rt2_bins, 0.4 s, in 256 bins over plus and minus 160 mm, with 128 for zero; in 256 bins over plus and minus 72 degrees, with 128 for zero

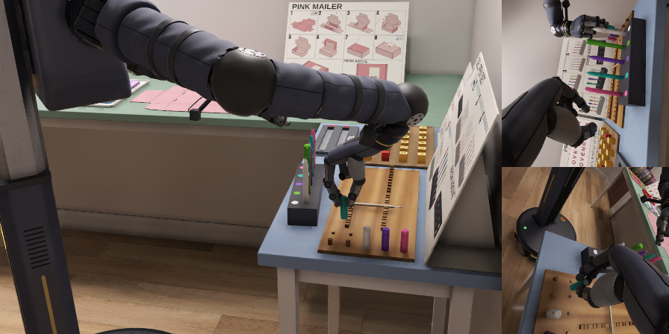R 404 -446 93, 1 0 -100, -45 89 -1, 4, tips 15 37 124, 24 57 125, 7 57 125, -10 41 57, -21 40 52. L 472 -92 130, 70 -31 -64, 7 93 -37, 9, tips 15 -30 124, 16 -64 125, 6 -44 74, -10 -41 66, -22 -39 59. Base. Camera -205 -1308 615, 40 83 -39, 89 -45 -5

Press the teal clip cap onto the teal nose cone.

0 146 185 167 129 128 130 255 128 128 128 128 128 128 128 128 128 128 130 127 128 129 127 128 128 128 128 128 128 231 128 128 128 128 128 128 128 128 128 128 128 128 128 128 128 128 128 128
